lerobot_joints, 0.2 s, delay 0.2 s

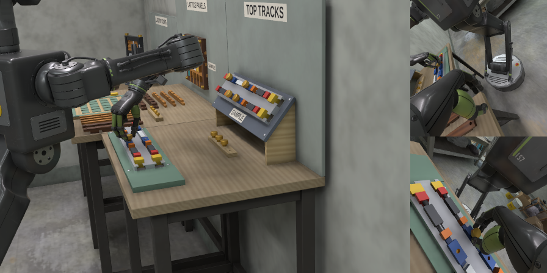R joints 100 28 -108 100 133 -84 -106, 342 -86 67, 0 0 -100, -98 21 0, 16, tips 14 32 123, 24 64 125, 6 63 125, -10 40 59, -21 40 53. L joints 87 62 -91 86 124 -97 -106, 403 321 66, 0 0 -100, 66 75 0, 30, tips 15 -24 124, 24 -69 125, 6 -70 125, -10 -40 66, -21 -39 60. Torso joints 384. Base. Camera -781 -1276 516, 75 59 -28, 60 -80 -6
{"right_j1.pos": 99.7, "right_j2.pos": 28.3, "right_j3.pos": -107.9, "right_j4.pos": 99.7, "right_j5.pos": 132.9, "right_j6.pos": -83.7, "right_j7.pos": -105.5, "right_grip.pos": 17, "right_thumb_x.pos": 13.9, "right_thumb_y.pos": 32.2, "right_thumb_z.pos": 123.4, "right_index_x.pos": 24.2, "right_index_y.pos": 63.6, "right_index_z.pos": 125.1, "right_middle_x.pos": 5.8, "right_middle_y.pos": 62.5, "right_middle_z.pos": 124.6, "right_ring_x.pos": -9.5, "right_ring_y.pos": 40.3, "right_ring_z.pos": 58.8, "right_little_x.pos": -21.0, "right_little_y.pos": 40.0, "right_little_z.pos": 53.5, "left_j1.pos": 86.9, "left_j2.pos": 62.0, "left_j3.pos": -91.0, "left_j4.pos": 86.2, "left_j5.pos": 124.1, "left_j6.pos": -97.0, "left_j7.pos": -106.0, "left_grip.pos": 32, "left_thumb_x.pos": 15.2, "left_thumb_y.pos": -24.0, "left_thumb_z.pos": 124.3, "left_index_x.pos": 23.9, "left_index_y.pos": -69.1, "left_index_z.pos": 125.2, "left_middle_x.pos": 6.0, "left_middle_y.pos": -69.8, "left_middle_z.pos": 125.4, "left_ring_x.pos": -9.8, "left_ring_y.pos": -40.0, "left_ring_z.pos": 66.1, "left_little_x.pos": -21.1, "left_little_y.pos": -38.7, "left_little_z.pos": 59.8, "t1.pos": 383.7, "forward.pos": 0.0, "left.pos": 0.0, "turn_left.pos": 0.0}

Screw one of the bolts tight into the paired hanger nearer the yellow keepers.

{"right_j1.pos": 105.2, "right_j2.pos": 43.8, "right_j3.pos": -114.6, "right_j4.pos": 114.7, "right_j5.pos": 129.3, "right_j6.pos": -52.2, "right_j7.pos": -65.9, "right_grip.pos": 2, "right_thumb_x.pos": 16.9, "right_thumb_y.pos": 40.8, "right_thumb_z.pos": 121.3, "right_index_x.pos": 22.8, "right_index_y.pos": 58.6, "right_index_z.pos": 123.6, "right_middle_x.pos": 5.8, "right_middle_y.pos": 57.6, "right_middle_z.pos": 122.6, "right_ring_x.pos": -10.5, "right_ring_y.pos": 41.6, "right_ring_z.pos": 56.0, "right_little_x.pos": -21.1, "right_little_y.pos": 41.1, "right_little_z.pos": 51.1, "left_j1.pos": 86.9, "left_j2.pos": 62.0, "left_j3.pos": -91.0, "left_j4.pos": 86.0, "left_j5.pos": 124.1, "left_j6.pos": -97.1, "left_j7.pos": -106.1, "left_grip.pos": 32, "left_thumb_x.pos": 15.3, "left_thumb_y.pos": -23.9, "left_thumb_z.pos": 124.3, "left_index_x.pos": 23.9, "left_index_y.pos": -68.9, "left_index_z.pos": 125.2, "left_middle_x.pos": 5.9, "left_middle_y.pos": -69.8, "left_middle_z.pos": 125.4, "left_ring_x.pos": -9.8, "left_ring_y.pos": -40.0, "left_ring_z.pos": 66.0, "left_little_x.pos": -20.9, "left_little_y.pos": -38.7, "left_little_z.pos": 59.8, "t1.pos": 383.2, "forward.pos": 0.0, "left.pos": -0.1, "turn_left.pos": 0.0}
